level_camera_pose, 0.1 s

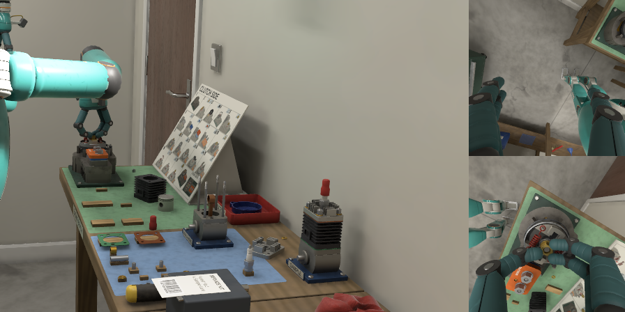R -389 436 2027, 1 100 1, 64 -1 77, 8, tips 0 -14 129, 12 12 131, -12 9 131. L -700 242 2163, 0 100 0, 63 0 -78, 126, tips 0 75 145, 12 -74 147, -12 -74 147. Base. Camera 544, 1 22 97, 100 -6 0
R403609757501600501564499577008t500500500i500500500m500500500 L325560791500600500563500422126t500500500i500500500m500500500 B500500500

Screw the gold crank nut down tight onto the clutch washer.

R402609757502600500593499536000t500511493i500487493m500490493 L325560791500600500563500423126
